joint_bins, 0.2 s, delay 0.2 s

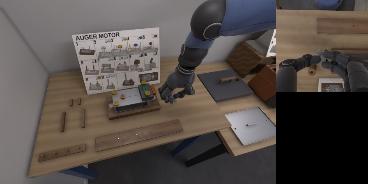R joints 107 41 -123 103 -66 8 75, 766 -275 89, 1 1 -100, 24 97 1, 2, tips 0 -14 158, 15 11 160, -15 9 159. Torso joints 751. Base. Camera 530 34 588, 53 -28 -80, -42 -91 4

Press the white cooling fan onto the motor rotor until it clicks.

132 116 133 115 125 139 126 0 128 128 128 128 128 128 128 128 128 128 128 128 128
